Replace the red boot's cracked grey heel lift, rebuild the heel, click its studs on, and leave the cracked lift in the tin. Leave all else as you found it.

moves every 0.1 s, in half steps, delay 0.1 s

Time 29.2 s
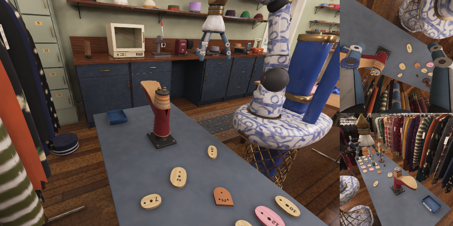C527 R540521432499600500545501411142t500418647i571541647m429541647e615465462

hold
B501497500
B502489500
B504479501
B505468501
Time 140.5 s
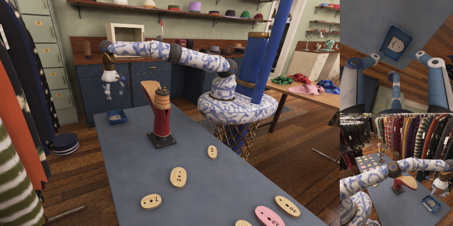C527 R420585464499600500411499455064t500461647i535520647m465520647e503524462

hold
hold
hold
hold
hold
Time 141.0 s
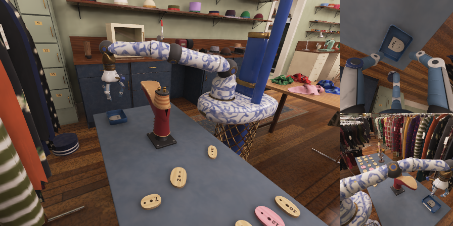C527 R420585464499600500411499455064t500461647i535520647m465520647e503524462

done
